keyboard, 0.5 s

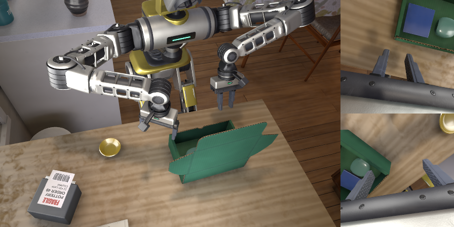R 7 815 522, 1 100 0, -95 1 32, 102. L 261 829 656, 12 93 -36, -95 0 -31, 34. Base. Camera 952, 5 81 59, 100 -6 0

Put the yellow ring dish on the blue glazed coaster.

R> a88 f23 s2 q20
